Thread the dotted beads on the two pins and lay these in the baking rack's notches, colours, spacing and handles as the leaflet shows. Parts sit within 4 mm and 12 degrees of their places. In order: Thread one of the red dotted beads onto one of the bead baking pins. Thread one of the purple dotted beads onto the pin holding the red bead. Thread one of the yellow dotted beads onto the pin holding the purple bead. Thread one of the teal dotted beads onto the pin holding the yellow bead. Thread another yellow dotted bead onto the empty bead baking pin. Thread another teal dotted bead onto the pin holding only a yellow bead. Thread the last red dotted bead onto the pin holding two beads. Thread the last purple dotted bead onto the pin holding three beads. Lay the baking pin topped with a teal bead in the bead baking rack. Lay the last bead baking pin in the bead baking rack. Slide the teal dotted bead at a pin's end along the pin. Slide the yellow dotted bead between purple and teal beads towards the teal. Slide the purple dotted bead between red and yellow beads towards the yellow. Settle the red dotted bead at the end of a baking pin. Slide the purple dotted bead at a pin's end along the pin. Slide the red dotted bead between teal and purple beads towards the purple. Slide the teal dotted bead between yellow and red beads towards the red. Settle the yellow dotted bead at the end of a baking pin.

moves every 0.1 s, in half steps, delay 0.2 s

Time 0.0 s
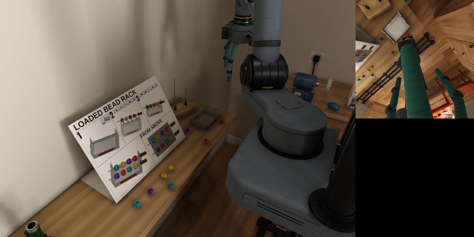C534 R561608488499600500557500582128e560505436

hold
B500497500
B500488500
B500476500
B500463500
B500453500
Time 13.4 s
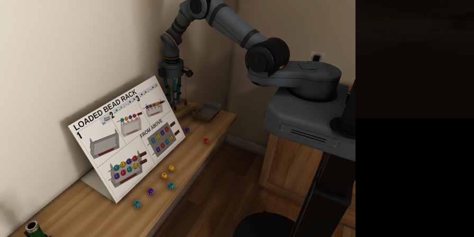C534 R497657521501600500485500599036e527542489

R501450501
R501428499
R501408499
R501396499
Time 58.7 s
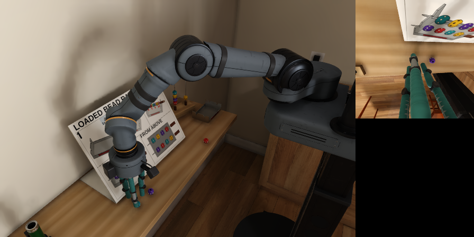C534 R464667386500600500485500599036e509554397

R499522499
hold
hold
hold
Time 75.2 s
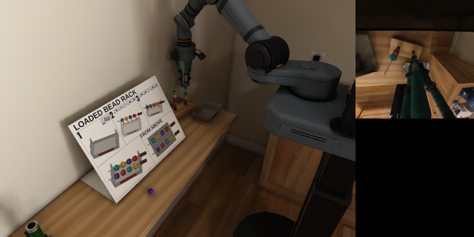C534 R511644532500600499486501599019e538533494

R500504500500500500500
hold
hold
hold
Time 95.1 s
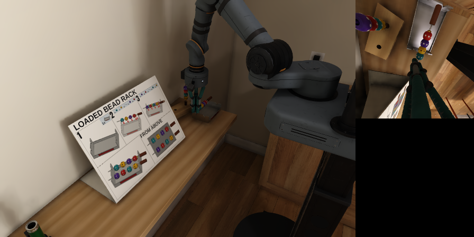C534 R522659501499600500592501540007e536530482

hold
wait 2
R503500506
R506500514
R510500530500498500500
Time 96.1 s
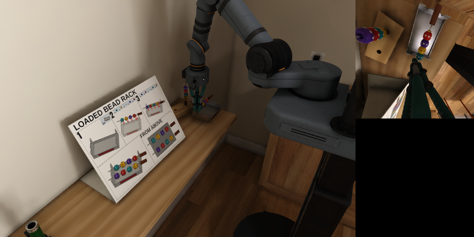C534 R524660506500600500591500541007e538531486

R507500521
R503500509
hold
hold
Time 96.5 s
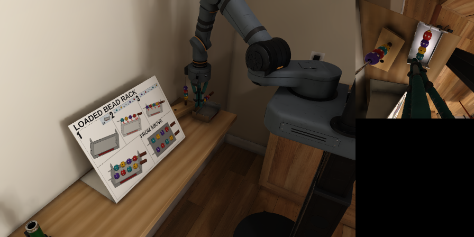C534 R526660514499600500591500542007e540532491

R501510501
R500520503
R500526503500502500500
R500530503
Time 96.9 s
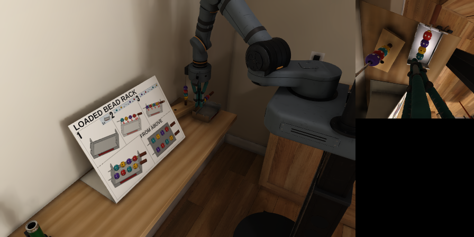C534 R527660515500600500591500542007e540533492

R500528503
R500522503
R501518501
R500514500
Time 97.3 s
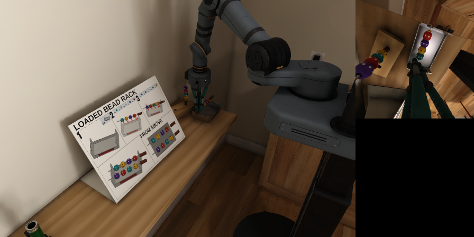C534 R527667515500600500591500541007e539538495

R500508500
R499504499500500500510
R500500500
hold
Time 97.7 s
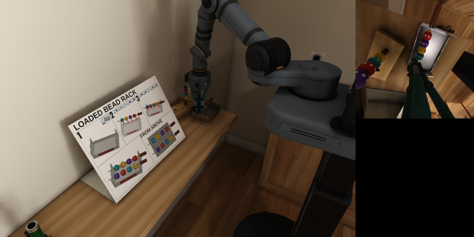C534 R527670516500600500591500541007e538540496

hold
hold
hold
R501490499
R501476499
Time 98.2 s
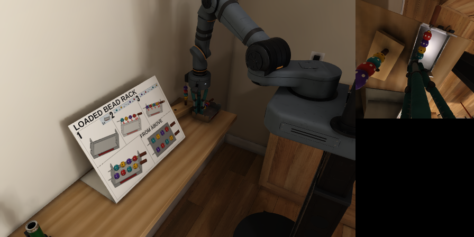C534 R527670516500600500591500541017e538540496

R500458500
R500448503499502501507
R500456503487516513500e537472503
R499472501474530528500e561492527
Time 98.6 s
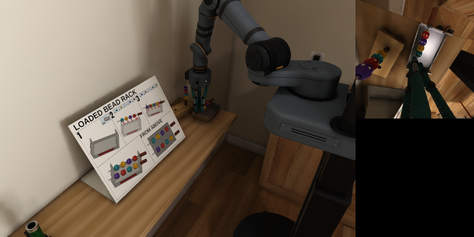C534 R527665515499600500591500541017e539536494

R496478507470536538500
R493478513469538542500
R491478514467538544500
R491478514469538545500
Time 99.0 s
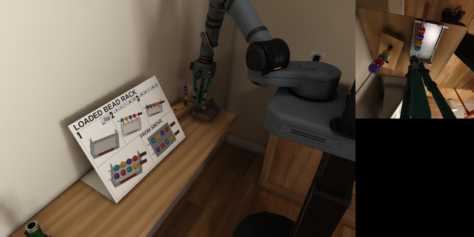C534 R527657516482598488595520523024e550533498

R493476518471536548500
R494476520473534549500
R493476521473534549500
R493478521473534549500
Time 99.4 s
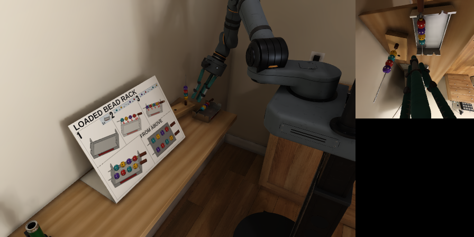C534 R525652519448582477585551490024e566538509

R493478521477534551500
R493476524481532552500
R493474527490530555500
R493474532497528557500
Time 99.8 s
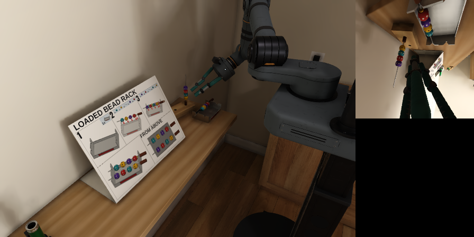C534 R524647523418553481556572460024e582551519

R494474531503526551500
R496478527503524542500
R496484518501518530500
R497490511500510520500
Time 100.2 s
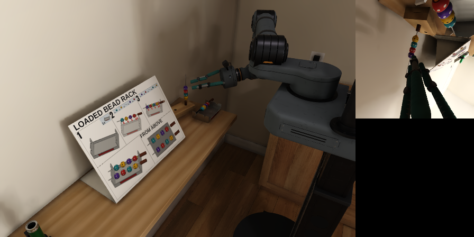C534 R522642530401516498515585450024e593570524

R499496504501504510500
hold
R500500500
hold
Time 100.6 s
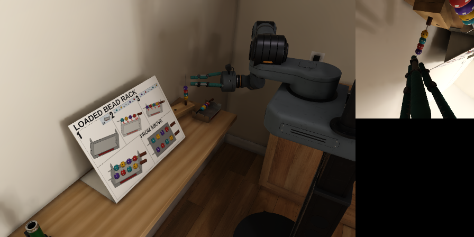C534 R522639532400500507497587450024e594579524

R497500500
R490500501
R480500500
R472502500
R465502501
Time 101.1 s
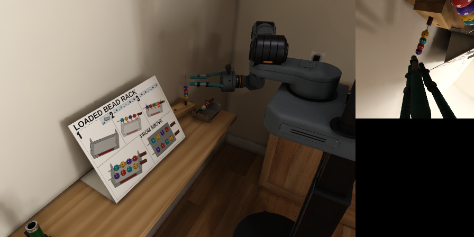C534 R521639533400500507497587450024e593579524

R469500503
R477500503
R489500500
R496500499500500500476
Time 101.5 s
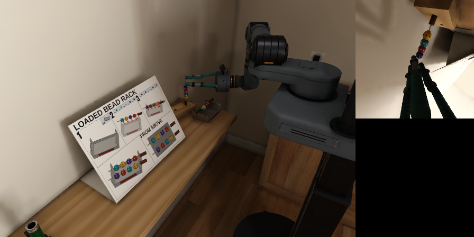C534 R514639533400500506497587450024e587580523

hold
hold
hold
hold
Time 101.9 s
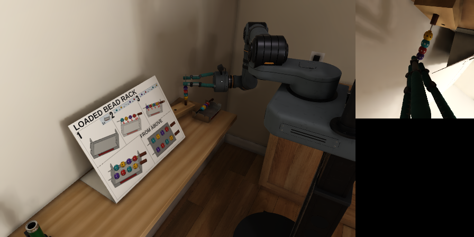C534 R512639533400500506497587450018e585580523

hold
hold
hold
R501498501
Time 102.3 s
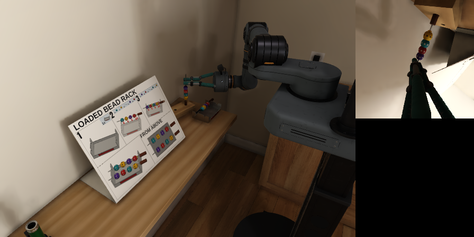C534 R513639533400500506497587450007e585580523

R501488501
R500476500
R501464499
R500456497499498499500
